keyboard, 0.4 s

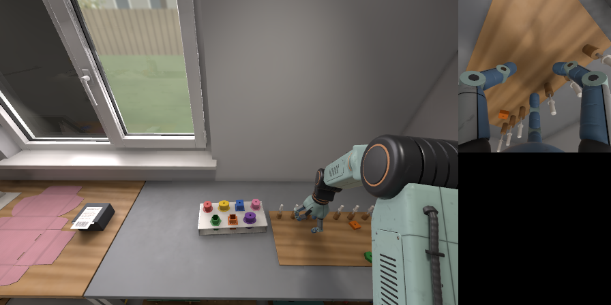R 345 681 436, -1 100 1, -12 -1 99, 61, tips 0 -38 147, 33 19 146, -33 19 147. Base. Camera 799, 0 58 81, 100 0 0

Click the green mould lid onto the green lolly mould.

> d89 f18 s36 q2
